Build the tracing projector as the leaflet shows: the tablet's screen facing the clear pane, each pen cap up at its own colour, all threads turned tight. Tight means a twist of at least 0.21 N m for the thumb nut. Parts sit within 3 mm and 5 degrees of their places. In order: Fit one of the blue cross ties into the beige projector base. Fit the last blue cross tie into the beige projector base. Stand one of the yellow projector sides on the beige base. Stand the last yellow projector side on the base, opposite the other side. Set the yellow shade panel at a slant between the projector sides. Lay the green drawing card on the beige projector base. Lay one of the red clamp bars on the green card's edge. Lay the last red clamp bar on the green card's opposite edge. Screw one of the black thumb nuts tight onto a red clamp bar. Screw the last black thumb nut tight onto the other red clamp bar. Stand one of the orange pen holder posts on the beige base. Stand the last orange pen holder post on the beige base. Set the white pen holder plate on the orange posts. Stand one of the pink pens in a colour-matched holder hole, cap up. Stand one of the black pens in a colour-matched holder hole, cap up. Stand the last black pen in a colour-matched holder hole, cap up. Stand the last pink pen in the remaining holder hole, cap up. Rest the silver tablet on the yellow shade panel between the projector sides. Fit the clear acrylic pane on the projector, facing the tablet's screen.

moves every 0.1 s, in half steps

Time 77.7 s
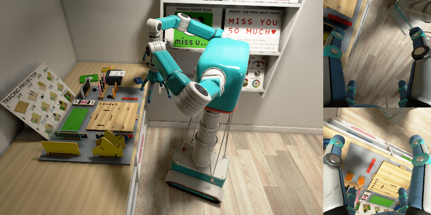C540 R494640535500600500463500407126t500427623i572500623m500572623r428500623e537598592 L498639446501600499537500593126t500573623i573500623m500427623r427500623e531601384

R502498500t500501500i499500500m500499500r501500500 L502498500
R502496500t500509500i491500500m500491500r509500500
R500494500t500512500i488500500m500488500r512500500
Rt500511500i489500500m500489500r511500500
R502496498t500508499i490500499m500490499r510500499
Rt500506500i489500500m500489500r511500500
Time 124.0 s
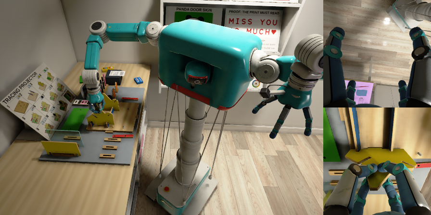C540 R419679457500600498568499426004t500492622i510500622m500510622r490500622e420595524 L593600357501600501422500562126t500573623i573500623m500427623r427500623e662561372

R502508500
R500508500
R500508500
R500508500
R502506500
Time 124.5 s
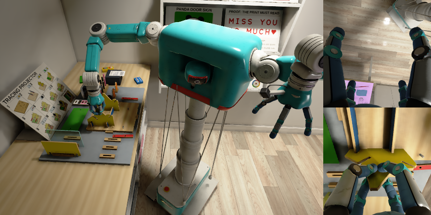C540 R419681457500600498568499426004t500492622i510500622m500510622r490500622e420597523 L593600357501600501422500562126t500573623i573500623m500427623r427500623e662561372

hold
R502502500
hold
R500498500
R502498500
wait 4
R502496502t500520487i473500479m499471479r529500478
Rt500509495i486500492m499486492r514500492
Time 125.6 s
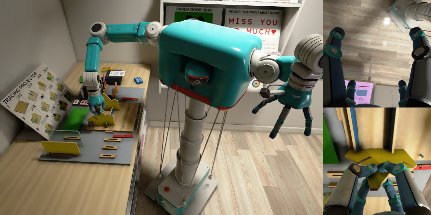C540 R419681457500600498568499426005t500491622i510500622m500510622r490500622e420597524 L593600357501600501422500562126t500573623i573500623m500427623r427500623e662561372

Rt500499500i501500500m500501500r499500500
Rt500498500i502500500m500502500r498500500
Rt500498500i503500500m500503500r497500500
Rt500497499i504500499m500503499r497500499
Rt500490499i510500500m500509499r491500499
Rt500487500i512500501m500512500r489500500
R500492500t500491501i508500502m500509501r492500501
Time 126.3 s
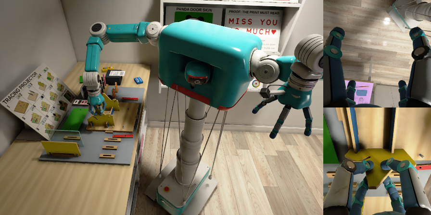C540 R419681457500600498568499426024t500481622i519500622m500519622r481500622e420596524 L593600357501600501422500562126t500573623i573500623m500427623r427500623e662561372

R500470500m500504501
R500448500
R500444500t500501500
R496452498
R482460480
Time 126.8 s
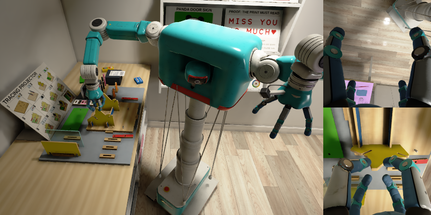C540 R419671457500600498568498426032t500477623i523500624m500523623r477500623e420591526 L593600358501600501422500562126t500573623i573500623m500427623r427500623e662561372

R465464459
R448470433
R438476416
R437488408501500506500
R437498404500500514500
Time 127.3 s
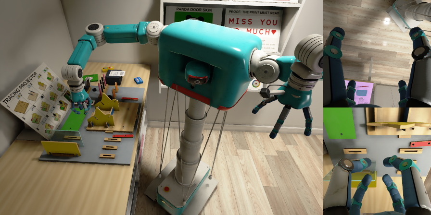C540 R405664439499600498568499426032t500477623i523500624m500523623r477500623e418595509 L593600357501600501422500562126t500573623i573500623m500427623r427500623e662561372

R441512402502500520500e507520392
R445524403503500525500
R451534403503500527500
R456542410501500524500
R466542431500500518500
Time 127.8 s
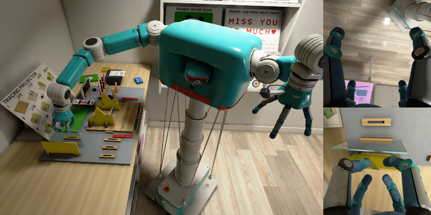C540 R390671413480598501566514426031t500477623i523500624m500523623r477500623e424602479 L593600357501600501422500562126t500573623i573500623m500427623r427500623e662561372

R477534455501498512500
R488520478499498508500
hold
hold
hold
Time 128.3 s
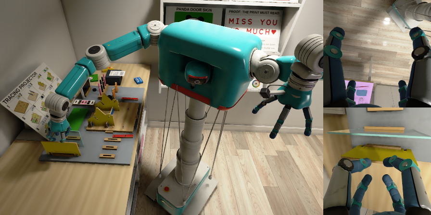C540 R386676407475597500566518427031t500477623i523500624m500523623r477500623e429606470 L593600357501600501422500562126t500573623i573500623m500427623r427500623e662561372

R496506500t500504500i495500500m500496500r504500500
R492514499498502502500t500505500i494500500m500495500r505500500
R492526501t500505500i494500499m500495500r505500500
R492532503t500505500i494500499m500495500r505500500
R492534501t500505500i494500500m500495500r505500500
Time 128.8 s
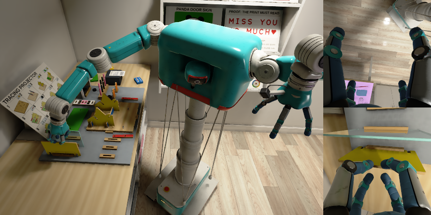C540 R384682407474597500565517426021t500483623i517500623m500518623r482500623e431609468 L593600357501600501422500562126t500573623i573500623m500427623r427500623e662561372

R494528501t500505500i495500500m500495500r505500500
R496520502500500500500t500505500i495500500m500495500r505500500
R496512502t500505500i494500500m500495500r506500500
Rt500505500i494500500m500495500r506500500
R500500502t500505497i493500496m500493496r507500496
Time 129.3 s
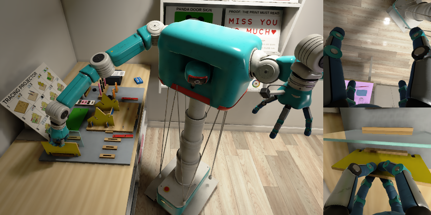C540 R383687406474597500565517426009t500489624i511500624m500512624r488500624e435612464 L593600357501600501422500562126t500573623i573500623m500427623r427500623e662561372

Rt500513491i481500486m500480487r520500486
Rt500521484i471500475m500470476r530500475
Rt500522483i469500474m500469474r531500474
R502496500t500521485i470500476m500470476r530500476
hold
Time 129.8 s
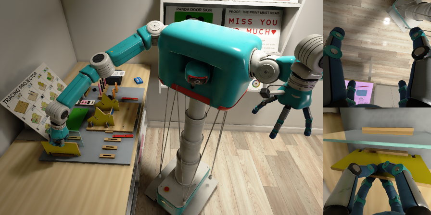C540 R383687406474597500565517426005t500492622i509500622m500510622r490500622e435613464 L593600357501600501422500562126t500573623i573500623m500427623r427500623e662561372

Rt500520486
R502492502
R500468502
R500438502
R499410506
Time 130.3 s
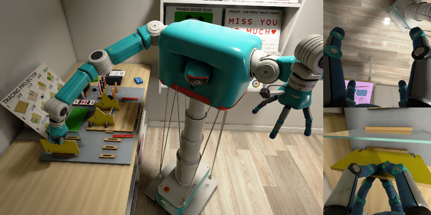C540 R383681407474597500565517426005t500492622i509500622m500510622r490500622e431609467 L593600357501600501422500562126t500573623i573500623m500427623r427500623e662561372

R497390512500502500500e463438540
R495386528499510494500e463434540
R493390541500520486500
R489408559501534478500
R489424573501546474500
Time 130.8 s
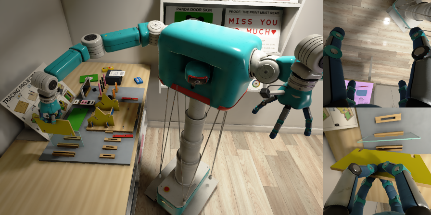C540 R381654415483598503555512417005t500492622i509500622m500510622r490500622e423594479 L593600357501600501422500562126t500573623i573500623m500427623r427500623e662561372

R491450588504554470500
R494470596508558469500
R498492600514560467500
R504506599516560468500
R509518596520558470500
